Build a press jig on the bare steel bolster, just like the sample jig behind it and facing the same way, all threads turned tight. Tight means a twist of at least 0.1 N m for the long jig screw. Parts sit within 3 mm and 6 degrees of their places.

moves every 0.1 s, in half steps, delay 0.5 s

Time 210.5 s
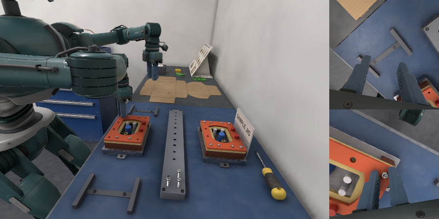C525 R460584411500600501434499575015e468521335 L487557460500600500554500416042e439513518

R500500500500388500500
R500500500500390500500
R500500500500390500500
R500498500500390500500
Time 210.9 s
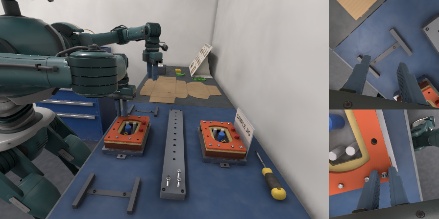C525 R460584411500600501400500502015e468521335 L487557460500600500554500416042e439513518

R500498500500390500500
R500500500500390500500e500492500
R500500500500388500500
R500500500499388501500
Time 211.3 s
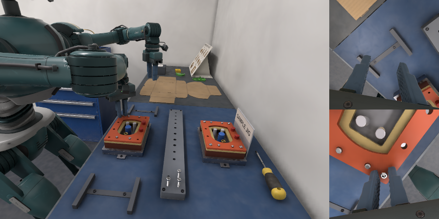C525 R460584411500600501432501427015e468521335 L487557460500600500554500416042e439513518

R500502500499388501500
R500500500500388500500
R500500500500396500500
R500500500500436500500
